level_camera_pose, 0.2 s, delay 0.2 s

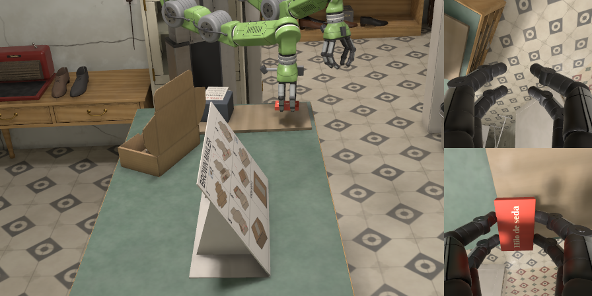R 168 862 1832, 0 100 0, 15 0 99, 45, tips 18 -33 146, 18 28 146, -18 28 146, -18 -33 147. L 371 799 2008, 9 98 -19, 90 0 43, 30, tips 18 23 146, 18 -23 146, -18 -22 146, -18 23 146. Base. Camera 949, -3 49 87, 100 6 0
R542715708500600500515500599045t500500500i500500500m500500500r500500500 L593700752509598481590500543030t500500500i500500500m500500500r500500500 B500500500

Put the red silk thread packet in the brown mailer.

R526701711498600497522503597030t500509498i500486496m500486496r500518495 L593700752509598481590500543031
